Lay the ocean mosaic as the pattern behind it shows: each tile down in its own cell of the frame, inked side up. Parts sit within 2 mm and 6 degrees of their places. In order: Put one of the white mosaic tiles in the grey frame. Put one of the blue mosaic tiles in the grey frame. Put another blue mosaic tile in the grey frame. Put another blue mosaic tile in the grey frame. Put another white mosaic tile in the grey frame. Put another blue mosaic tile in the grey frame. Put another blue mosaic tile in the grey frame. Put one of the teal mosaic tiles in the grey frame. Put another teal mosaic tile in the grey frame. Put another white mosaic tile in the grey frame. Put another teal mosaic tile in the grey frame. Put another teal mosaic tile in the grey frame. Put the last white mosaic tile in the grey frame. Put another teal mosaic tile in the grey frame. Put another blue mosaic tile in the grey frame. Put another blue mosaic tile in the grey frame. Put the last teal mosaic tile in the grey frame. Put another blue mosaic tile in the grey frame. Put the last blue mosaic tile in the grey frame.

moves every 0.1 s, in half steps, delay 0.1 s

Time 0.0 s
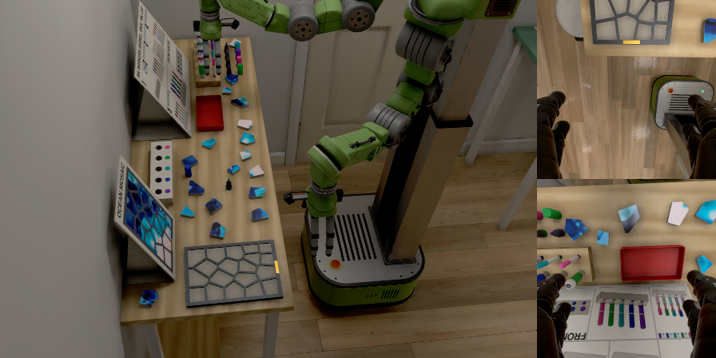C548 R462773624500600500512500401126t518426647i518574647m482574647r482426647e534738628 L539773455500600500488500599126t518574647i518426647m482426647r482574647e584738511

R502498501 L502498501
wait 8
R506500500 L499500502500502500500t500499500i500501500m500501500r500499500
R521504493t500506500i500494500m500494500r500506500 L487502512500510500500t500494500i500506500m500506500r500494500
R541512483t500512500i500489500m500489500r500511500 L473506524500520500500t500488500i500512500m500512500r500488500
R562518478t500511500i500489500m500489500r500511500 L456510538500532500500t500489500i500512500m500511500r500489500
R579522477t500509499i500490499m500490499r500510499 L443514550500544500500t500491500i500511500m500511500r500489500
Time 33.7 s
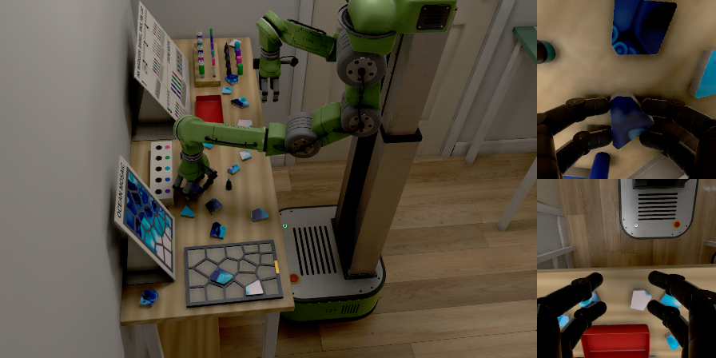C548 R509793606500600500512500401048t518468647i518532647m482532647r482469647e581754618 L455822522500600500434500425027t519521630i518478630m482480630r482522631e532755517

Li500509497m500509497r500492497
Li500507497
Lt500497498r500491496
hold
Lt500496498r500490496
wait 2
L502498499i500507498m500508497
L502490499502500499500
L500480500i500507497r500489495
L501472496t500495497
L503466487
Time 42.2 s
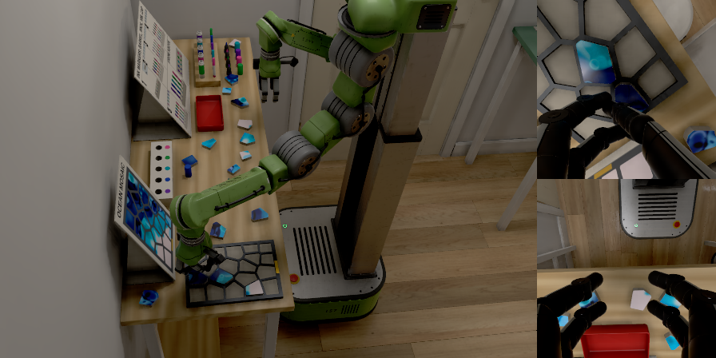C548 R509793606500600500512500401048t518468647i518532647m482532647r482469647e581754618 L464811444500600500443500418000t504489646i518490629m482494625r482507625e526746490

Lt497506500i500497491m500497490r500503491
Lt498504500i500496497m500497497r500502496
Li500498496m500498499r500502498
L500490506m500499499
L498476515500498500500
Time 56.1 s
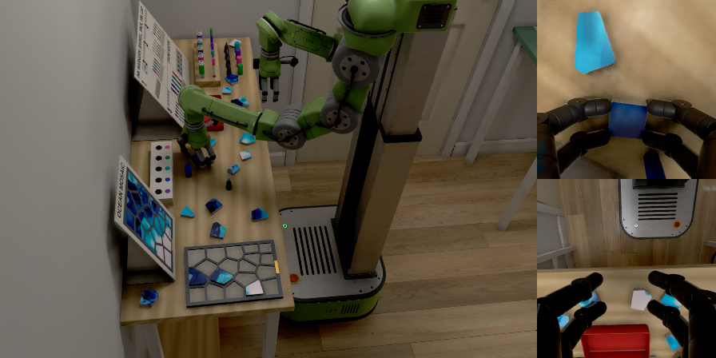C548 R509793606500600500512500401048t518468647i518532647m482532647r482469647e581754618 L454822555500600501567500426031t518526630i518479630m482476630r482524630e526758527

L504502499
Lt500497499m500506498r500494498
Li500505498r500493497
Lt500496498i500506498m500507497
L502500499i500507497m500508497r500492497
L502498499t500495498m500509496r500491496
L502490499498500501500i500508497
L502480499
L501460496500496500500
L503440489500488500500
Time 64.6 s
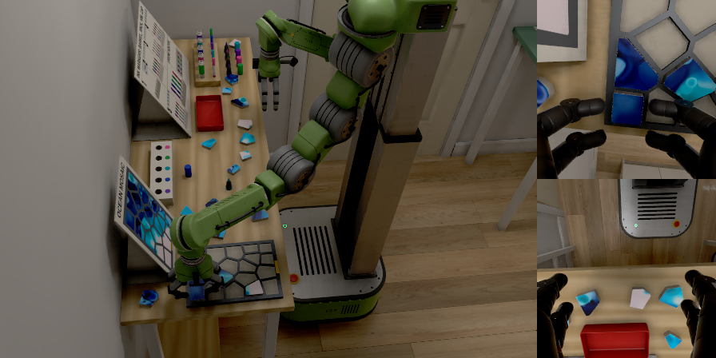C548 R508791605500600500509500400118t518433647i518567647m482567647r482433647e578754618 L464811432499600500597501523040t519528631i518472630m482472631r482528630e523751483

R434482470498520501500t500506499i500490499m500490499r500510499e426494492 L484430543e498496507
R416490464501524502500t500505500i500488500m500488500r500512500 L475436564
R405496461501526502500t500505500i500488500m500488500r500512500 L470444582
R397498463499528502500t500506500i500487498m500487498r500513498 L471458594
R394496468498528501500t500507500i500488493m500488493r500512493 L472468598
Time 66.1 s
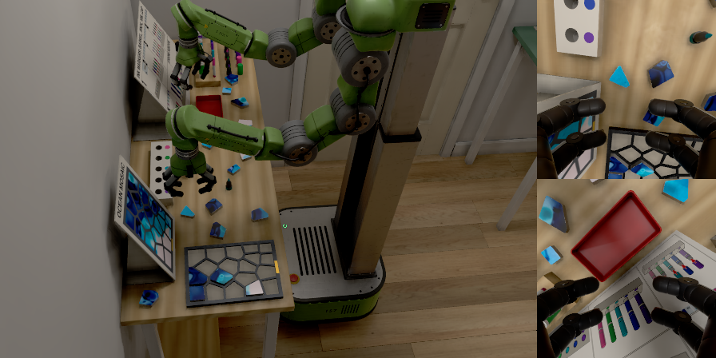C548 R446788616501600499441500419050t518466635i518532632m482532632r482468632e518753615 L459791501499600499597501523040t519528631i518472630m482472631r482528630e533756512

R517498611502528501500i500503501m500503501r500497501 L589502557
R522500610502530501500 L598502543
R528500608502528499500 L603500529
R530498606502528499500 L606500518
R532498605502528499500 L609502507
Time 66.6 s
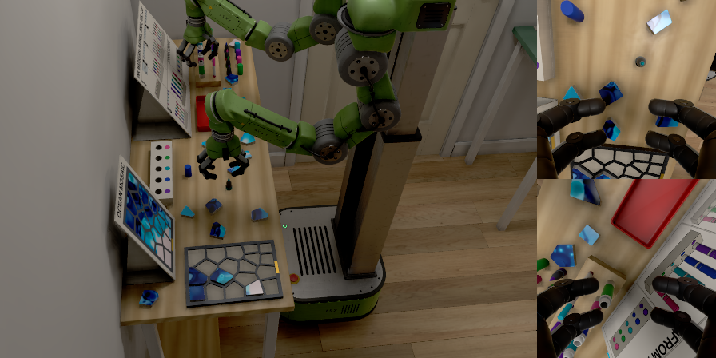C548 R451788646500600499422499437051t518466633i518533633m482533633r482467633e519753624 L483791514498600500597502523040t519528631i518472630m482472631r482528630e558758515

R535498604502528499500 L610504500
R537498604502528499500 L608504495
R539498603502528501500 L605502489
R541500603502528501500 L592502488
R543500602502528499500 L576502489
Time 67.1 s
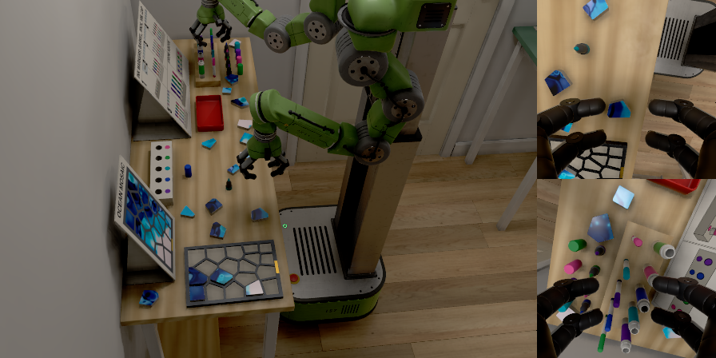C548 R460789673499600499409499459051t518466633i518533633m482533633r482467633e519753634 L510791514498600500597502523040t519528631i518472630m482472631r482528630e585757515

R543498601502528499500 L553502490
R543500601502528499500 L535502491
R542510599502528499500 L519502495
R539516587502526499500e508462537 Le516454500
R524512552 L501500498499500498500
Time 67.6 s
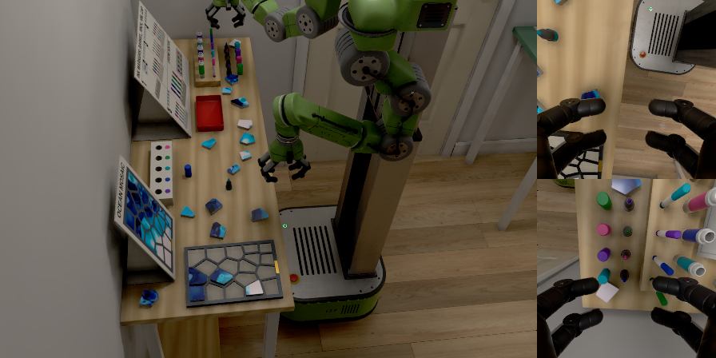C548 R471790700500600499401500484051t518466633i518533633m482533633r482467633e520749646 L520791512499600500597501523040t519528631i518472630m482472631r482528630e593755517

R510500514502506501500 L501500498
hold
R501498496 L501502498
hold
R503506505500502500500
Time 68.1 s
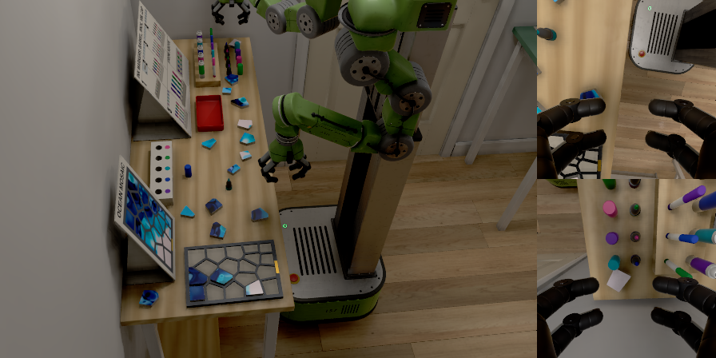C548 R473791705500600500401500488051t518466633i518533633m482533633r482467633e520747647 L520792512500600500597500523040t519528631i518472630m482472631r482528630e593755517

R514534529500512500500 L501500498
R523562548502520499500
R519570543502522499500
R512566524502518501500
R506550509502514501500
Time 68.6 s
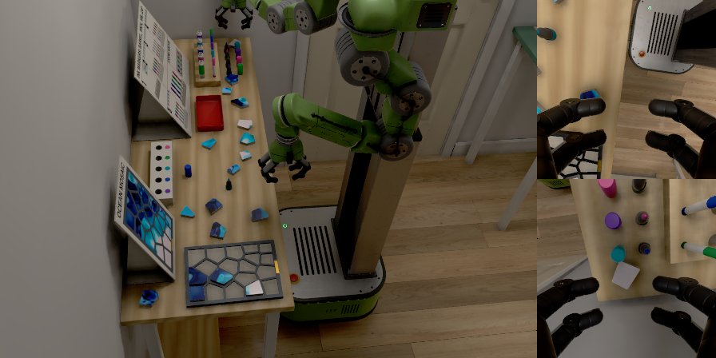C548 R477804713501600499400501502051t518466633i518533633m482533633r482467633e521750651 L520792512500600500597500523040t519528631i518472630m482472631r482528630e593755517

R504532499502510501500
R501514498
hold
hold
L502500499
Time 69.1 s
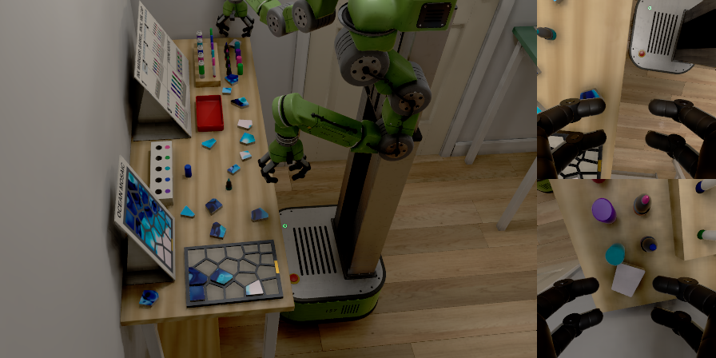C548 R477810714500600500400500507051t518466633i518533633m482533633r482467633e521752650 L520792512500600500597500523040t519528631i518472630m482472631r482528630e593755517

hold
hold
R501496498 L501502496
L502502493
R501496498
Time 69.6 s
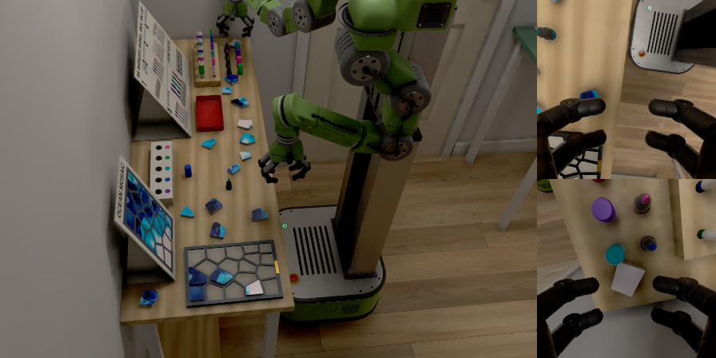C548 R477810714500600500400500507051t518466633i518533633m482533633r482467633e521752650 L521792512500600500597500523040t519528631i518472630m482472631r482528630e593755517

L501500498
hold
hold
R501506498500502500500
R501520496500504500500
R501534496500506500500
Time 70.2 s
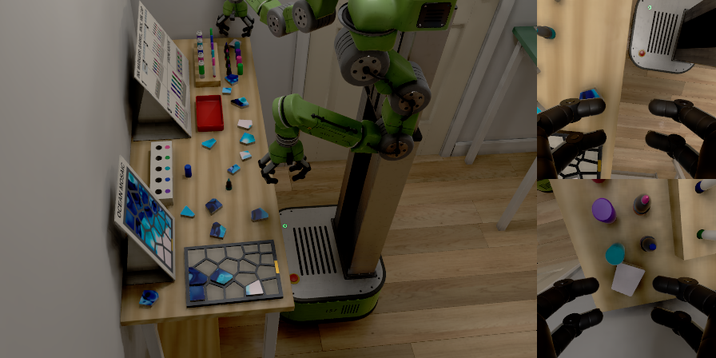C548 R477811713500600500400500508051t518466633i518533633m482533633r482467633e521752650 L521792511500600500597500523040t519528631i518472630m482472631r482528630e593755517

R499540496500506500500
R499540498
R501534498
R501522498
R503514497
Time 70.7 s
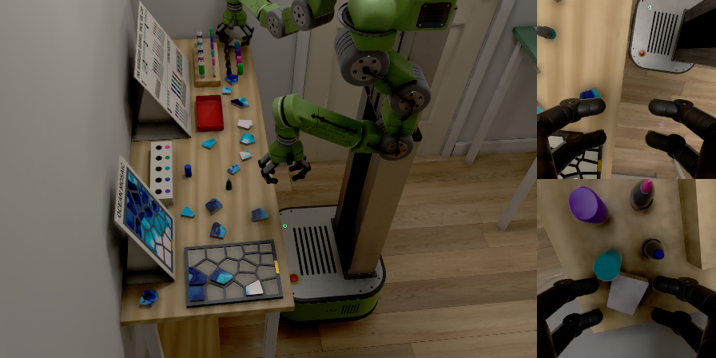C548 R477821713501600500401501511051t518466633i518533633m482533633r482467633e521754650 L520792512500600500597500523040t519528631i518472630m482472631r482528630e593755517

R501506498
hold
hold
Rt500504498i500497498m500497498r500503498
Rt500506498i500495498m500495498r500505498
hold
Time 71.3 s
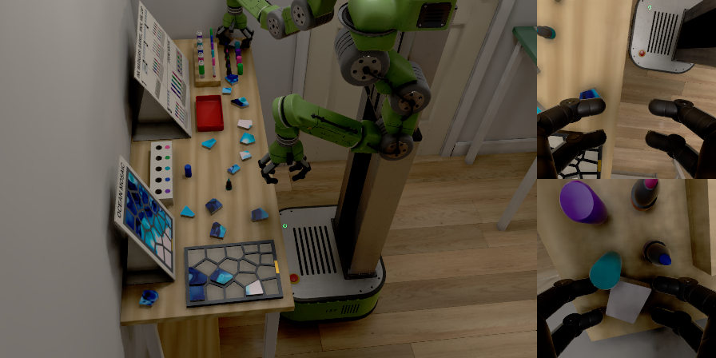C548 R477823713500600500401500511047t518469632i518532632m482532632r482468632e521754650 L520792511500600500597500523040t519528631i518472630m482472631r482528630e593755517

Ri500496499m500496499r500504499
Rt500504500i500495500m500495500r500505500
Rt500507500i500498500m500495500r500501500
Rt500504500i500501500m500495500
Rt500502500m500495500r500499500
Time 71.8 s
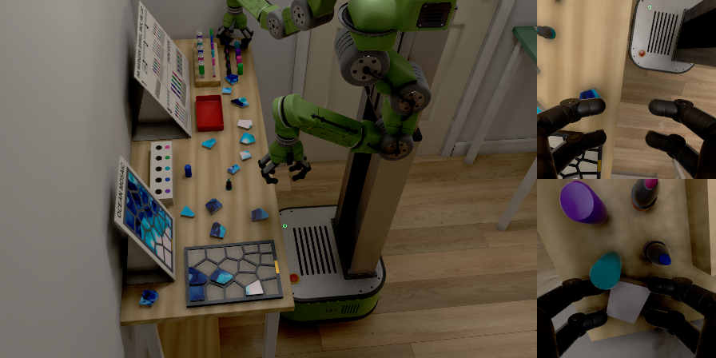C548 R477822713500600500401500511035t518477631i518528631m482525631r482472631e521754650 L521792511500600500597500523040t519528631i518472630m482472631r482528630e593755517

Rt500501500m500495500
Rm500495500
Rt500502500m500495500
Rt500502500m500500499
Rt500502500m500501500
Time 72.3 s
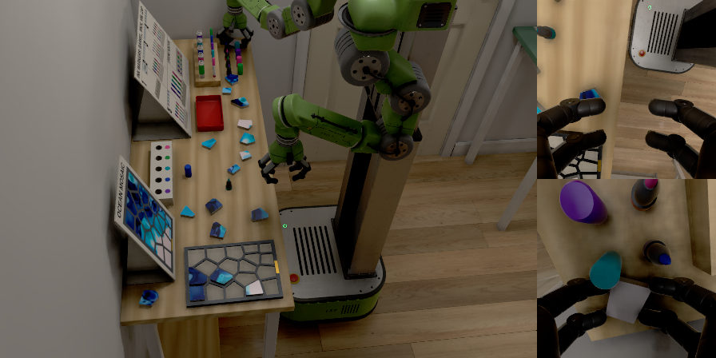C548 R477823713500600500401500511034t518479631i518529631m482519631r482471631e521754650 L520792512500600500597500523040t519528631i518472630m482472631r482528630e593755517

Rt500499499i500497499m500497499r500503499
Rt500500499i500493498m500492498r500507498
Rt500500499i500494498m500493498
Rt500502499i500495499m500493497r500507498
Ri500496499
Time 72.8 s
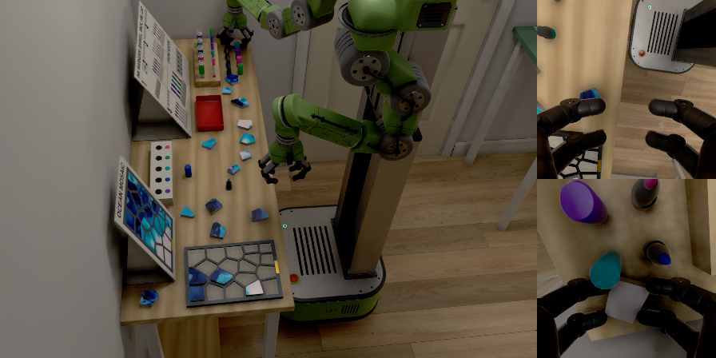C548 R477822713500600500401500511031t518479630i518525629m482518631r482472631e521754650 L521792511500600500597500523040t519528631i518472630m482472631r482528630e593755517

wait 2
R502498499
R502494499i500497499
R501484498
R501470498501498502500m500493496r500507497
R499450496500488500500
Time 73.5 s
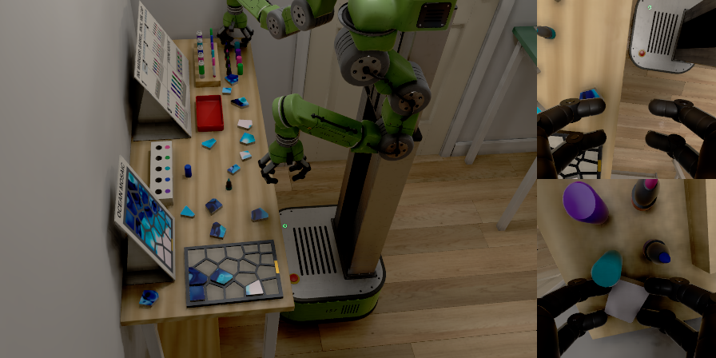C548 R477821713500600500401500511029t518479630i518525629m482518631r482472631e522754650 L520792512500600500597500523040t519528631i518472630m482472631r482528630e593755517

R499428496500476500500
R494408485500464500500t500502499i500497499r500508497
R489398474500458500500i500496499m500492496r500509497
R480404456498456499500t500503498i500495498m500491495r500510496
R473418437498456499500m500490495
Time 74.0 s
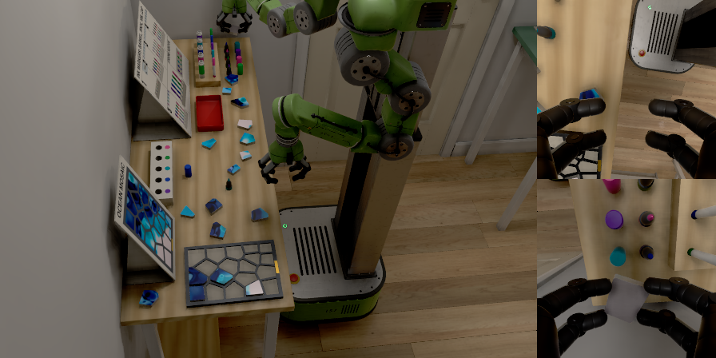C548 R475800709499600501401499484029t518479630i518524629m482518631r482472630e521750647 L521792511500600500597500523040t519528631i518472630m482472631r482528630e593755517

R464444416499456498500
R459468405499456498500i500496499
R457486398498456499500
R456496396498456499500r500511496
R458500395498456501500
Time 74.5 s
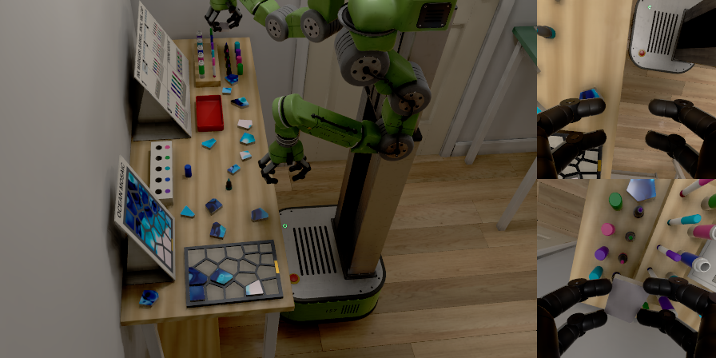C548 R465789686500600501415500447028t518479629i518524629m482518631r482472630e520749636 L520792511500600500597500523040t519528631i518472630m482472631r482528630e593755517

R460498393498456501500t500502499i500497499m500491495r500509497
R462498394498456501500i500496499m500490495r500510496
R464498394500456500500t500503499m500490494r500511496
R466500393498456501500e501496465
R468498393498456501500t500502499i500498499m500491495r500509497e500494467
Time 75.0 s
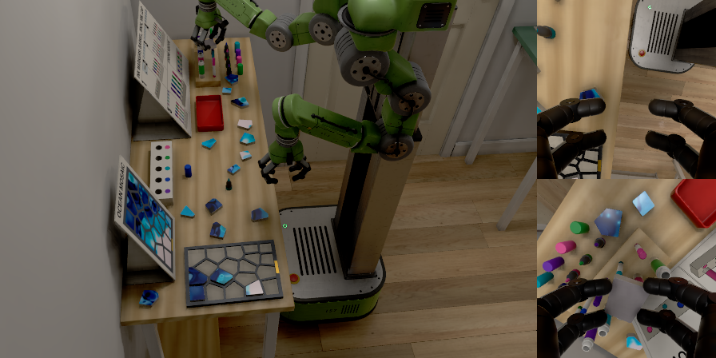C548 R454789659500600501443501418028t518480630i518524629m482518631r482472630e521749625 L520792511500600500597500523040t519528631i518472630m482472631r482528630e593755517

R470498394498456501500i500496499m500490495r500510496e496496468
R474500391498458501500r500511496e496498470
R478500390498458501500t500503499m500489494
R482498391498456501500
R488496391498456501500m500490494
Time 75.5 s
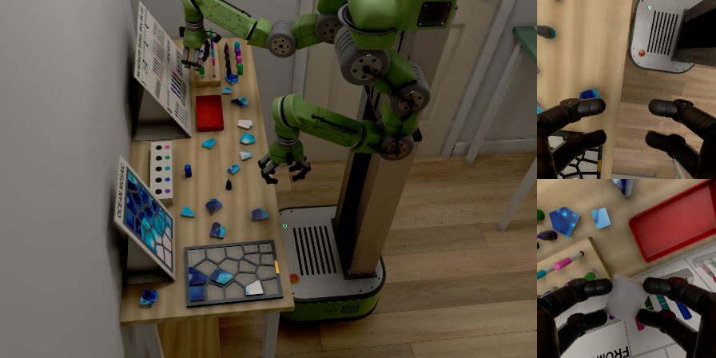C548 R447790630500600501480501402028t518480630i518523630m482518631r482472630e519748617 L520792511500600500597500523040t519528631i518472630m482472631r482528630e593755517

R496496389498456501500
R511498390498458501500
R526500394498458501500
R551500408498456501500
R574498425498456501500
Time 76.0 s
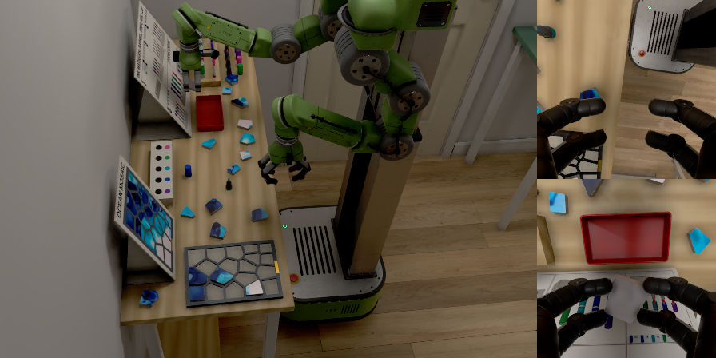C548 R449789601500600501520501402028t519480630i518523630m482518630r482472630e524748609 L520792511500600500597500523040t519528631i518472630m482472631r482528630e593755517

R595498453498456501500
R608498480500458500500
R613500504499458498500
R610504517499456498500
R597528524499456498500
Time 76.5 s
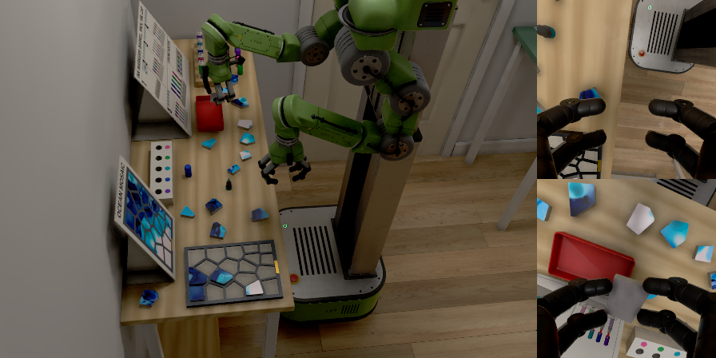C548 R475789593499600500556501417028t519480630i518523630m482518630r482472630e549749613 L521792511500600500597500523040t519528631i518472630m482472631r482528630e593755517

R581552524499458498500
R552566517499464498500e562512515
R525566510501470498500e535512507
R510554506501478498500e516510504
R502536501500486500500
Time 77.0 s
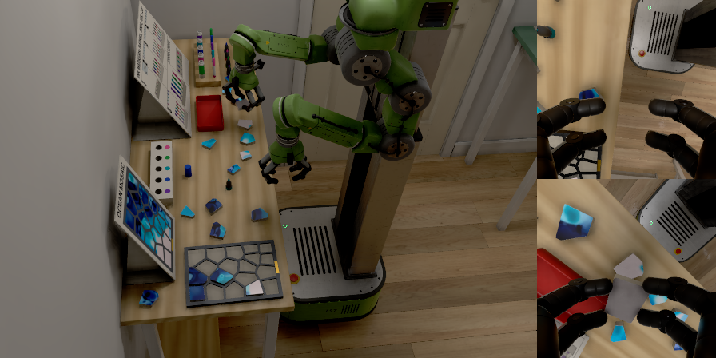C548 R490803598500600500580500441027t519480630i518523630m482518630r482472630e563752617 L521792511500600500597500523040t519528631i518472630m482472631r482528630e593755517

R500518500500494500500
R500506500500498500500t500500499i500499500m500492496r500508497
hold
hold
hold
